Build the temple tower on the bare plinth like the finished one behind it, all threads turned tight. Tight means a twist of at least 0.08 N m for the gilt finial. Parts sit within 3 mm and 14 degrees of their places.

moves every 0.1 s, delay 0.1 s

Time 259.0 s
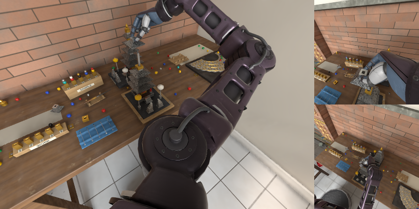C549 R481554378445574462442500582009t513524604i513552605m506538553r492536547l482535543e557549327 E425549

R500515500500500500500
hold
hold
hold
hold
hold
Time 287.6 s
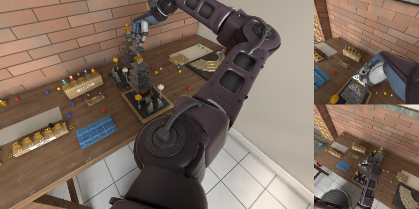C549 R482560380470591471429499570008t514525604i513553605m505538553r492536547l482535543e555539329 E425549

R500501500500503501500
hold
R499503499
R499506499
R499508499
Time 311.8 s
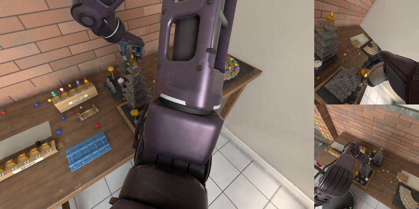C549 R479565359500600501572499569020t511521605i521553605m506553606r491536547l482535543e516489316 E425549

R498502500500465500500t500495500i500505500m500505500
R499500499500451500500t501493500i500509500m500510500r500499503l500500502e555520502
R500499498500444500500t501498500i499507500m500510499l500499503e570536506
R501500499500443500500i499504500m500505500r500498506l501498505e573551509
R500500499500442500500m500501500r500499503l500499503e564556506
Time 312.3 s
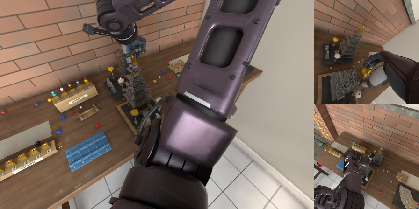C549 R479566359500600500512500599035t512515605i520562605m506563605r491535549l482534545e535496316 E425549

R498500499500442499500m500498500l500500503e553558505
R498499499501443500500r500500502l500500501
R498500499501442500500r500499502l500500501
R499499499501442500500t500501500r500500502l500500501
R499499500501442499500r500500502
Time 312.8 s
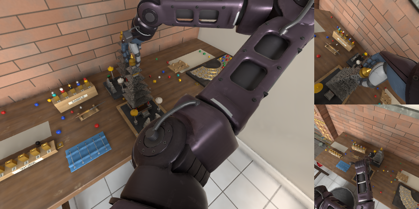C549 R479566359500600500418500557033t512516605i520562605m506562605r492533554l482533549e560525319 E425549

R499500500501442499500l501500501
R499500499500441499500t500505500i500495500m500495500e482527527
R498500499500441499500e474505525
R498499499501444500500t500505500i500494500m500495500e469488522
R498499499501456500500t500505500i500494500m500495500e472475513
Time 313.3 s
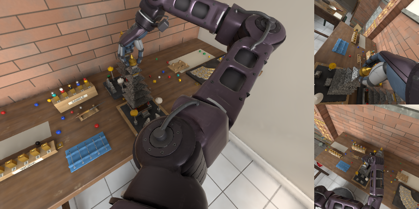C549 R479566359500600500407500463024t512521605i520558606m506557605r492534555l482533550e551534330 E425549

R499500498500471500500t500504500i500499500m500495500e478468504
R500500499500493500500t500501500i500498500m500499500e490471495
R500500499501512500500t500505499i499496499m500499499
R500500499501533500500t501507498i499495499m500498499r500500498l500500498
R500500499500548500500e525487473
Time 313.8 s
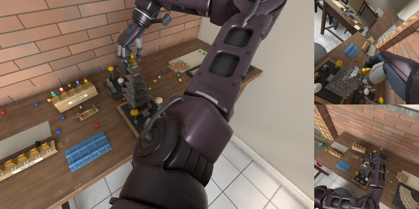C549 R479566359500600501412500452021t512522605i520555606m506555605r492534555l482533550e547523329 E425549

R500500499500556500500t501508498i499495499m500496499r500500497e526487470
R499500499500558500500t501508498m500495498l500500498e519480469
R499499500501558501500t501509498i499494498r500500498e502461467
R499499500501557501500t501510498i499493498m499495498r500500498l501500498e480440463
R499499499500550500500r500500498l501501498e474450473
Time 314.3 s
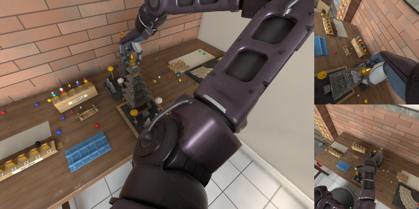C549 R479566359500600500410500544020t513523605i520555606m506555605r492533552l482533547e555512315 E425549

R498500498500542500500r500500498e481474488
R498500500500539501500e490492501
R499500500500545501500i499495499r500501498l500500498e489499511
R499500500500553500500e485508525
R499499500501557500500e475506529
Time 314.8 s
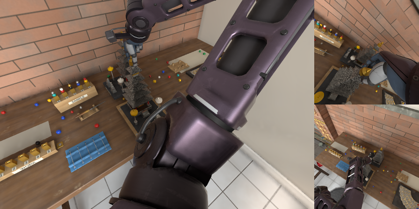C549 R479566359500600499476501597020t512523605i520555606m505555605r492534549l482534544e545499312 E425549

R499499500501558501500e458489520
R499499500501559501500m500496499r500501499l500501499e444478510
R499499500500558500500e435472500
R499500500500545500500e447480496
R499499500500531500500t502509498i500497499m500497499
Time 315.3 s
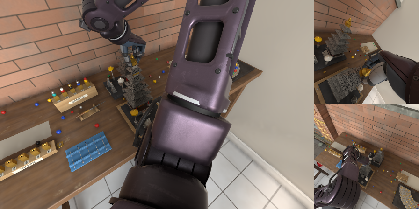C549 R480566359500600500559500581020t511522605i520554606m505554605r492535548l482535543e526493317 E425549

R500499500500509500500t501503500i500499500m500499500
R500499500500491500500t501499500i500501500m500501500
R500500499500469501500t501497500i500504500m500503500
R500500499499453500500t501496500i500506500m500505500e551515499
R501500499499444500500t501495499i500507500m500506500r500498502l500499503e566530503
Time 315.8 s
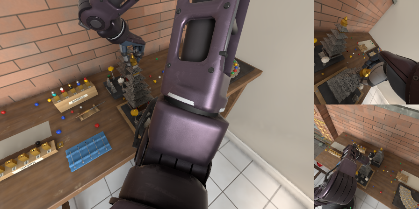C549 R480566359500600501550499586024t511519605i520556606m505556605r492535547l482535542e522490316 E425549

R501500499500442500500t501497499r500499505e570546507
R499500498500443500500l500498505e566556507
R498500498500442500500t500501500r500500503l500499502
R498499499500442500500t500501500r500500502l500500501
R499499499501443500500l500500501
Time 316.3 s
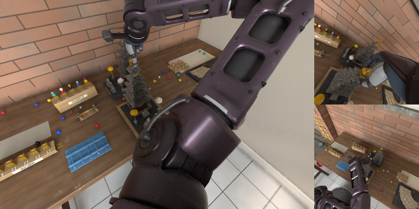C549 R479566358500600499456500590033t512516604i520562606m505561605r492534552l482533547e552511317 E425549

R499499500501442500500r500500502
R499500500501442499500
R499500500501441499500r500500502l501500502
R498500499501441499500t500504500i500494500m500495500e483530528
R498499499501442499500t500505500e475507525
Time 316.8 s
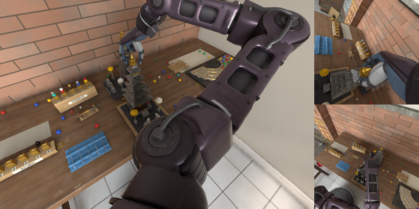C549 R479566359500600500401500513032t512517604i520562606m505561605r492534555l482533549e559532322 E425549

R498499499501443500500i500494500m500495500l500500501e469490523
R499500499500454500500t500504500i500494500m500495500e471480516
R499500499500468500500t500504500i500499499m500495500e476472507
R500500499500483500500m500495500e485477501
Rt500501500i500495499m500499500
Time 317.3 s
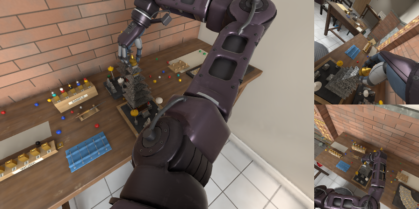C549 R479566358500600500420500440020t513522604i520556606m505554606r492534555l482533550e547528331 E425549

R500500499t500506498i499492499m500498498r500500499l500500499
Rr500500497l500500498
Rt501507498m500496498
R500500499501504499500t501508498i499493498l501500498
R500500499501512499500r500500498l501500498
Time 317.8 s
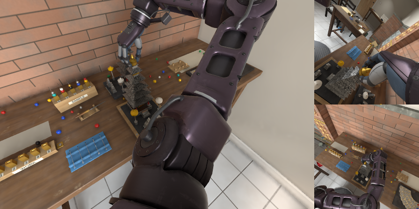C549 R479566359499600500421500438019t512523604i520555606m505554605r492534553l482533548e545525331 E425549

R501499499501525499500r500500498
R501499499500540500500r500500498l500500498
R501500499500552500500e527488471
R501500499501558501500t503507499r500500498l500500498e523485469
R500499500501558501500e514476469
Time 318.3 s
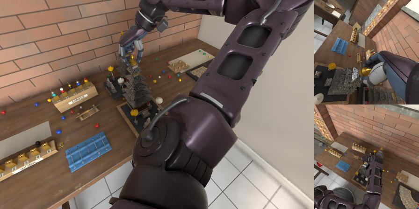C549 R479566359501600500400501503018t511523604i520555606m505554605r492534550l482533545e555518320 E425549

R500499499501557501500e497457467
R499499499501553501500r499501498l500501499e478444467
R499500498500548501500e475455477
R499500498500542500500e481476491
R499500499500542500500e488493504
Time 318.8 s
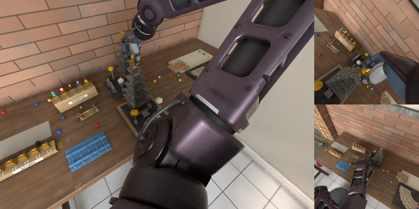C549 R480566359501600500432500574018t512523604i520555606m505553605r491534548l482534544e550500308 E425549

R499500499501548500500e487503516
R498500499501554501500t502508498r500501499l500501499e482509528
R498499500501558501500e469501527
R499499500501559500500e450484517
R498500499501558500500e440475506
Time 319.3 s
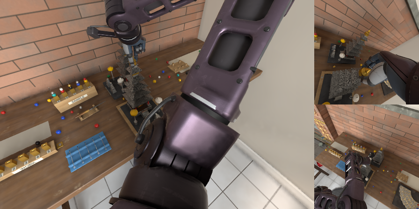C549 R479566359500600500513500599018t512522604i520554605m505552605r491535547l482535543e540499316 E425549

R498499499501553500500e439474498
R498500500500540500500
R498500500500522500500t502506499i499497500m500499500
R499500500500501501500t501501500i500499500m500499500
R499499500500482500500t501498500i500502500m500501500
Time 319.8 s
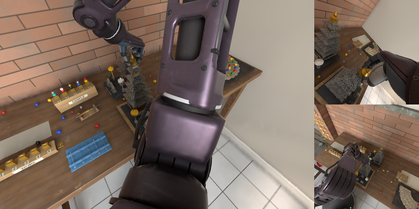C549 R480566359501600501571499570019t510522604i520554606m505553605r491535547l482535543e518490317 E425549

R499500500499462500500t501496500i500504500m500504500e535506494
R499500499499449500500t501494500i500508500m500508500r500500501l500499501e556520499
R500500499499442500500t501495500m500509500r500498503e570537504
R500499499500442500500t501498500m500505500r500499505l500498504e570552508
R499500499500442500500t501501500r500499503e561555504
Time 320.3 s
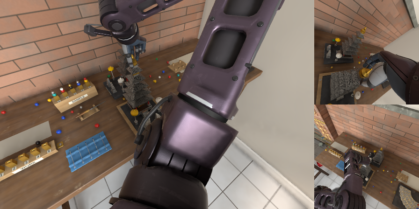C549 R480566359500600500495500600034t512515605i520562606m505562605r492534550l482534544e544503317 E425549

R498500498500443500500r500500502
R499500498500443499500r500501503l501499502
R499499499501442499500l501499502
R499499500501442500500
R499500501500442500500r500500502l500500501
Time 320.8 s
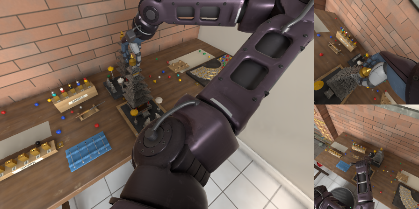C549 R479566359500600500420500559033t512517605i520562606m505562605r492535554l482532548e559520317 E425549

R499500500500442499500
R498500499501442499500t500505500i500493499m501496500r500499501l500501501e480521527
R498499498501442499500e473504525
R498499498500448500500t500505500i500494500m500496500e470487520
R499500499500460500500t500505500i499500500m500495500e473475512
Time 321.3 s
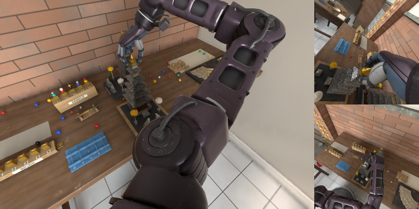C549 R479566358500600501406501467025t513521605i520557605m506558605r492534555l482533549e554534329 E425549

R499500499500476500500t500504500e480467502
R499500499501497500500t500499500m500495500
R499500499501517500500t500503499i500496499m500499499e507481486
R500500499501537500500t500509498i500494499m500498499r500500498l500500499
R501500499500550500500t500509498m500499499l501500498e525486472
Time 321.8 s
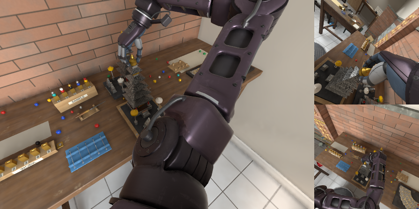C549 R479566359500600501411501455022t513522605i520557605m506555605r492534555l482533550e547523329 E425549

R500499499500556500500t501508498m500497499r500500497e525489471
R499499499500558501500t502508498l501500498e516480470
R499499500501558501500t503508498i499495499m499496498r500500498l500500498e498456465
R499499499501556501500r500500498e478440464
R498500498500548500500t501508498r500500498l500500498e475454476
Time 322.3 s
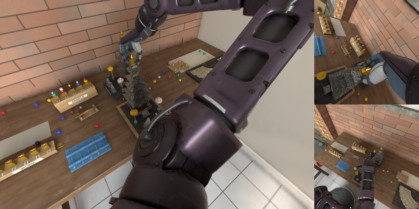C549 R480566359501600501412500547020t513524604i520557605m505555605r492534552l482533547e555510314 E425549

R498500498500541501500r500500498e483479492
R499500500500540501500e490495503
R499500500501547501500r500501498l500501498e489502515
R498500500501554500500e484510528
R498499501501557501500e472504529
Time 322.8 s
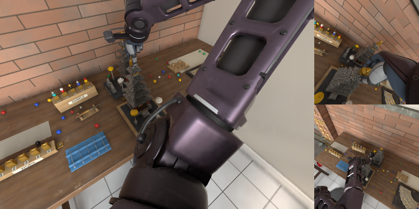C549 R480566358501600500470500595020t513524604i520556605m505555604r492534549l482534544e546498310 E425549

R499499501501559501500e454487518
R499499500500559501500m501498500r500501499l500501499e443477508
R499499500500555500500e438474499
R499499500500543500500
R499499500500527500500t502507499i500498500m500499500
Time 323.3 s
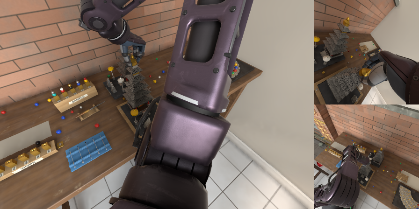C549 R480566359501600501565499576020t512522604i520554605m505555605r492535547l482535543e520491317 E425549

R500500500500506501500t501502500i500499500m500499500e493498499
R500500500500486501500t501498500i500501500m500501500
R500500499499465500500t501497500i500504500m500503500
R501500499499451500500t500495500i500507500m500506500r500500501l500499501e555519501
R501500499499444500500t500496500l500499503e568534504
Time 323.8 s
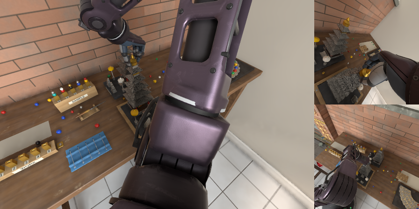C549 R480566359501600500538499592027t512519605i520558605m505558605r492535548l482535543e529493316 E425549

R500499499500442500500r500499505l501498503e571550507
R499500499500442500500r500499504l501499504e563556505
R498500498500442500500m500501500
R498500498500442499500t500501500r500500502
R499499499501443499500l500500501
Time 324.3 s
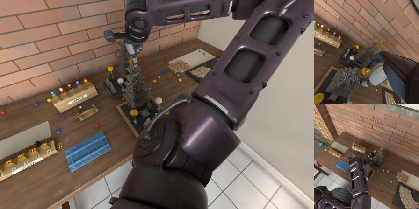C549 R479566358500600500452500588033t512516605i520561605m505561605r492534552l482533547e553512317 E425549

R499499500500443500500r500500502l500500501
R499499500500442500500l500500501
R499500500500441499500r499500502l500500501
R498500499501441499500t500506500i500495500m500495500l500500502e481525528
R498500499501441499500e473502525
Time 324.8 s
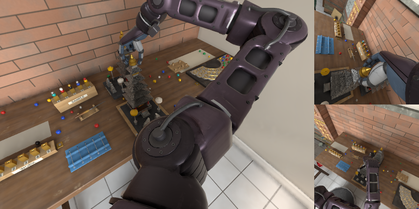C549 R479566359500600500400500499030t512518605i520560605m505561605r491534555l482533549e556534326 E425549

R499499498501445500500t500506500i500495500m500495500e469486521
R499499498500457500500t500505500i500495500m500495500e472479514
R499500499500471500500t500505500i500499500m500495500e477473506
R499500499500486500500t500502499i500498500m500499500
Rt501507498i499496499m500499499r500500499l500500499e494490500
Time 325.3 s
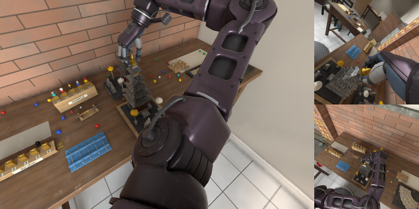C549 R479566358500600500420500440020t513523605i520557606m505555606r491534555l482533550e546527331 E425549

Rt501510497i499495498m500498498r500500497l501500498
hold
Ri499494499m500495499l501500498
R500499499500505500500r500500498l501500498
R500499499500513500500m500496499r500500498
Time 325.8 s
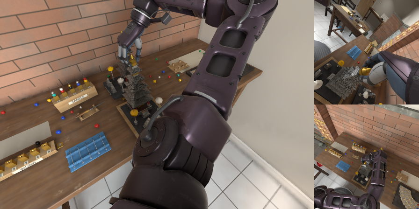C549 R479566358500600500421500439019t513524604i520556605m505555605r491534553l482533548e545524331 E425549

R500500499501528500500r500500498l500500498
R500500499501543499500e522484474
R500500499501554500500t501510497r500500498l500500498e526488471
R499500499500557500500e521482469
R499499499501555501500e509470469
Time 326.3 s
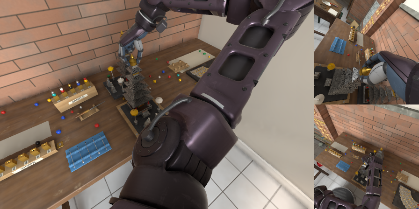C549 R480566359501600501400501498019t512524604i520556606m506555605r491534550l482533545e553519322 E425549

R499499499501552501500t502509498r500501498l500501499
R499500499501548501500e476446469
R499500499500543500500e478463481
R498500499500537500500e487485495
R499500500500536501500e491495503
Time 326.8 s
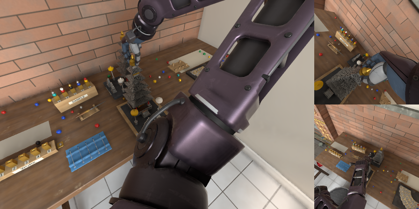C549 R480566358501600500435500576019t512524604i520556606m505555605r492535548l482534544e548498308 E425549

R499500500500543501500r500501499l500501499e489501512
R499500500500552500500e486509525
R498499500501557500500e474506530
R499499501501558501500e457489521
R499499500501558501500
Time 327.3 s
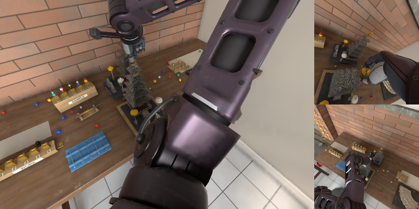C549 R479566358500600500505500600019t512523605i520555606m505554605r492536547l481535543e542500315 E425549

R499500500500557500500e436473500
R499500500500546500500
R499499500500531500500t502509498i500497499m500499500e463488496
R499500500500509501500t501503500i500499500
R500500500500490500500t501499500i500501500m500501500
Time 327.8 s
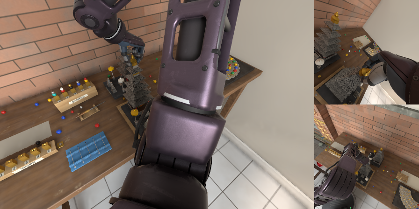C549 R480566359501600501571499570020t511522605i520554606m505554605r492536547l481535543e517490317 E425549

R500499500499469500500t501497500i500504500m500503500
R500500500499453500500t501496500i500505500m500505500e551516500
R500500499499445500500t501495499i500507500m500507500r500498502l500500501e566531503
R500500498500443500500m500505500r500498505l501498505e570547507
R499500498500442500500t501499500i500502500r500498505l500499503e565556506
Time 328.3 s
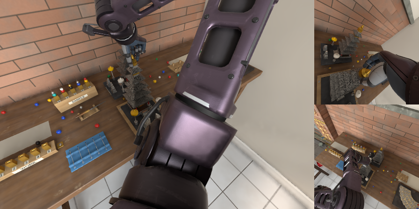C549 R480566359500600500504500600032t512516604i520561606m505561605r492534549l482534544e541500317 E425549

R498500498500441500500r500500503l501498503
R499500499500443499500t500501500r500500502l500499503e538541497
R499499499500443499500r500500502l501499503
R499499500500442499500l500500502
R499499501500442500500r500500502
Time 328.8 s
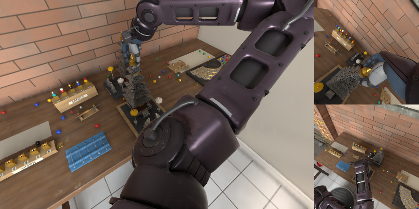C549 R479566358501600500425501566032t513517604i520562606m505562605r492533554l482532549e558519317 E425549

R499500500501442500500l500500501
R498500499501441500500t500505500i500494499m500496500e483527527
R498500498500441499500e475506525
R498499498500443499500i500494500m500496500e469491523
R499499499500455500500t500504500i500501500m500496500e471481516
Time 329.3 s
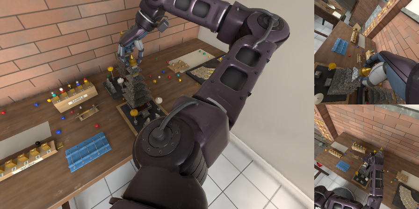C549 R479566358500600500404500473025t513521604i520558605m505558605r492533555l482532550e555534327 E425549

R499500499500469500500t500504500i500501500m500496500e476471506
R500500499501490500500t500499500m500496500e489471496
R499500499501510500500t500502500i500497500m500499500
R500500499501532500500t500507498i500495499m500498499r500501499l500501499
R500500499500547500500t500507498m500499499r500500497l501500498e525487473
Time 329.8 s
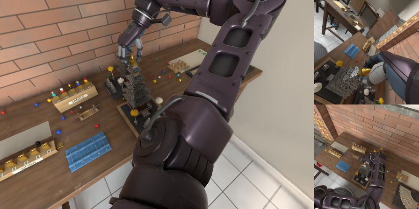C549 R479566358500600501413500451022t513522605i520557605m506555605r492533555l482532550e547523329 E425549

R500499499501555500500m500498499e526488470
R500499499501557501500t501506499m500496499r500500498l501500498e518480469
R499499499501558501500i499496499r500500498l500500498e507469469
R499499500501556501500t501507498m499496498r500500498
R499499499500551501500r500500498l500500498e475448472
